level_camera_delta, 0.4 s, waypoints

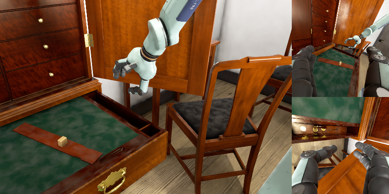R -61 406 803, -40 82 41, -57 -57 58, 52, tips 0 -21 174, 15 54 178, -15 54 178. L -389 254 400, 40 7 92, 88 -30 -36, 152, tips 0 92 177, 15 -91 178, -15 -91 178. Camera 1305, 0 49 87, 100 -1 0

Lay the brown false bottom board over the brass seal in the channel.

R475504458499493498491t500512498i500500500m500500500 L500500500
